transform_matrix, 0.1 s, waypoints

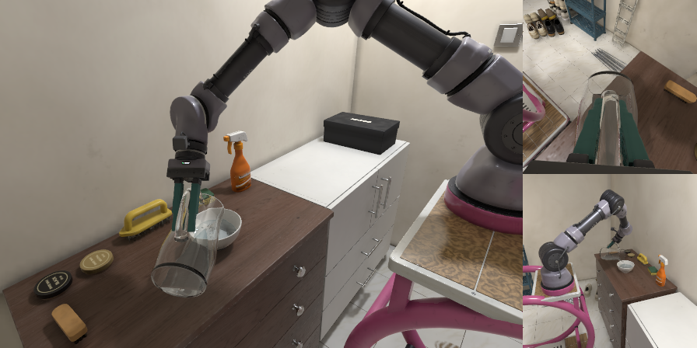R 676 372 1010, -39 52 -76, 80 60 0, 21. Camera 221 614 1367, 61 -65 -45, -74 -67 -4
matrix: -0.454 0.804 -0.385 0.676 0.613 0.595 0.519 0.372 0.647 0.000 -0.763 1.010; gripper: 0.021

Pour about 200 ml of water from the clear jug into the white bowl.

matrix: -0.474 0.803 -0.362 0.673 0.635 0.596 0.491 0.376 0.610 0.003 -0.792 1.006; gripper: 0.000
